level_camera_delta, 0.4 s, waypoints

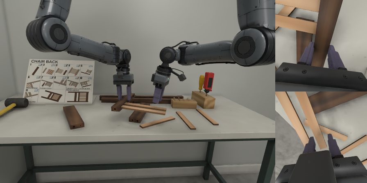R 101 222 729, -15 99 6, 40 0 92, 37. L -59 244 809, 7 100 -2, -97 7 25, 39. Base. Camera 349, 1 25 97, 100 -4 0

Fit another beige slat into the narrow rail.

R589514511498567497513 L502499500500500500461 B500500500
